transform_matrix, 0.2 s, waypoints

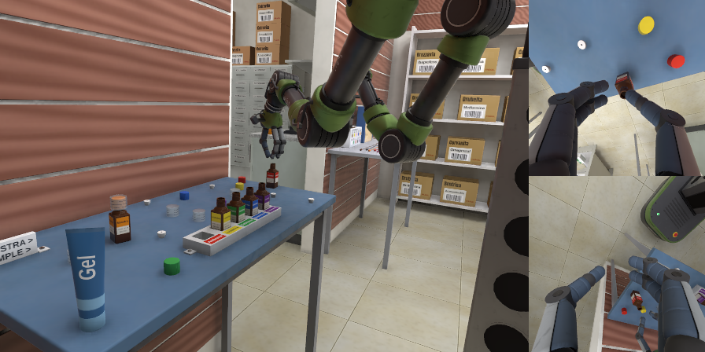R 501 -376 998, -5 5 -100, -70 71 7, 33, tips 0 -25 146, 12 24 146, -12 24 146. L 620 -121 911, -8 2 -100, 97 -21 -8, 23, tips 0 21 145, 12 -20 146, -12 -20 146. Base. Camera -155 765 1091, 66 -72 -22, -73 -68 4
right matrix: -0.708 -0.705 -0.048 0.501 -0.706 0.706 0.053 -0.376 -0.004 0.072 -0.997 0.998; gripper: 0.033; thumb: 0.000 -0.025 0.146; index: 0.012 0.024 0.146; middle: -0.012 0.024 0.146
left matrix: 0.213 0.974 -0.081 0.620 0.977 -0.212 0.018 -0.121 0.000 -0.083 -0.997 0.911; gripper: 0.023; thumb: 0.000 0.021 0.145; index: 0.012 -0.020 0.146; middle: -0.012 -0.020 0.146
base: 0.000 0.000 0.000

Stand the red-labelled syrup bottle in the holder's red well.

right matrix: -0.708 -0.704 -0.048 0.501 -0.706 0.706 0.053 -0.376 -0.003 0.071 -0.997 0.998; thumb: 0.000 -0.026 0.146; index: 0.012 0.025 0.147; middle: -0.012 0.025 0.147
left matrix: 0.127 0.988 -0.083 0.625 0.992 -0.127 0.011 -0.130 0.001 -0.084 -0.996 0.912
